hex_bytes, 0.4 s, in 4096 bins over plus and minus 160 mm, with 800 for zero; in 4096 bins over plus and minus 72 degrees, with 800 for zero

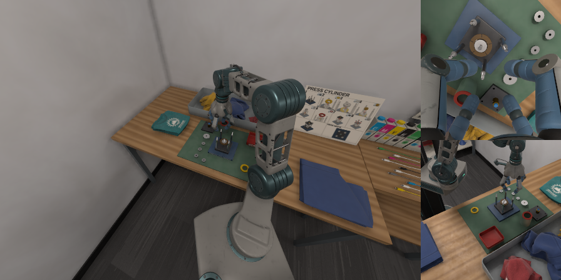R 53 535 565, 0 100 1, -87 -1 50, 58, tips 0 -38 158, 38 0 157, 0 38 157, -38 0 158. Base. Camera 733, 0 76 65, 100 0 0

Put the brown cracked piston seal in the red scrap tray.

8496687FB8057FF74DA4A800800800800800800800800800800800800800800800
